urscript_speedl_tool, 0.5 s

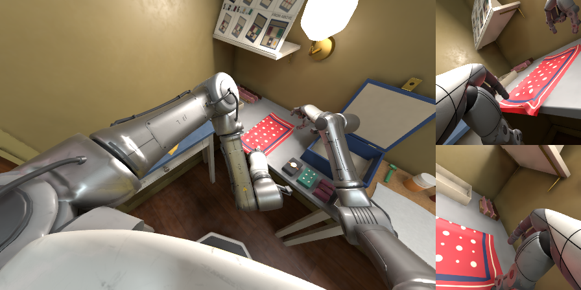R 406 517 579, -10 90 41, -25 -43 87, 40, tips 12 12 134, 16 89 135, 7 47 81, -11 44 71. L 168 567 365, 0 83 57, 4 56 -82, 39, tips 12 -13 133, 16 -89 136, 7 -47 80, -11 -43 71. Base. Camera 603, 0 78 63, 100 0 0

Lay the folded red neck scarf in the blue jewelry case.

speedl(in_tool([0.201, -0.052, -0.057, -0.20, -0.23, 0.36]), a=5) # right
rq_move(160) # right
set_thumb([0.000, 0.002, 0.000]) # right
set_index([0.000, 0.000, 0.000]) # right
set_middle([0.000, 0.000, 0.000]) # right
set_ring([0.000, 0.000, 0.000]) # right
speedl(in_tool([-0.077, -0.053, 0.039, 0.10, 0.39, 0.51]), a=5) # left
rq_move(158) # left
set_thumb([0.000, 0.000, 0.000]) # left
set_index([0.000, 0.000, 0.000]) # left
set_middle([0.000, 0.000, 0.000]) # left
set_ring([0.000, 0.000, 0.000]) # left
set_base([0.000, 0.000, 0.000])
